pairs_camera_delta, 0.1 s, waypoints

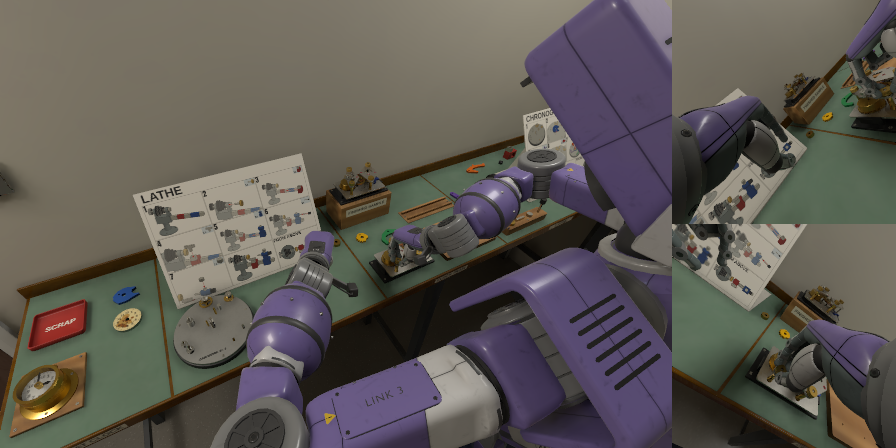R 168 94 851, -6 69 72, -49 -65 58, 7, tips 14 37 123, 25 59 126, 6 59 125, -10 43 55. L -28 82 795, -2 37 93, -9 93 -37, 11, tips 15 -28 124, 16 -66 125, 7 -44 74, -10 -40 66. Base. Camera 713, 0 -74 -67

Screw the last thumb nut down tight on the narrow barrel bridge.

R: position x=+1 y=+1 z=-1 rotation rx=-0.1 ry=+0.1 rz=-0.9 grip=+11 thumb thumb_x=+0 thumb_y=-7 thumb_z=+0 index index_x=-1 index_y=+7 index_z=-1 middle middle_x=+0 middle_y=+7 middle_z=+0 ring ring_x=+0 ring_y=-1 ring_z=+0 | L: position x=+0 y=+0 z=+1 rotation rx=-0.1 ry=+0.1 rz=-0.1 grip=+1 thumb thumb_x=+0 thumb_y=+0 thumb_z=+0 index index_x=+0 index_y=+0 index_z=+0 middle middle_x=+0 middle_y=+0 middle_z=+0 ring ring_x=+0 ring_y=+0 ring_z=+0 | base forward=+0 left=+0 turn_left=+0.0
